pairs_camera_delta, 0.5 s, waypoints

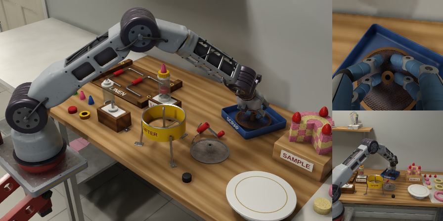R 338 0 1482, 36 39 85, 82 30 -49, 11, tips 18 -14 146, 18 13 145, -18 17 147, -18 -17 147. Camera 853, -2 -84 -54

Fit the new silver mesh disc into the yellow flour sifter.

position x=+0 y=+8 z=+4 grip=+21 thumb thumb_x=+0 thumb_y=-10 thumb_z=+1 index index_x=+0 index_y=+11 index_z=+1 middle middle_x=+0 middle_y=+8 middle_z=+0 ring ring_x=+0 ring_y=-7 ring_z=+0
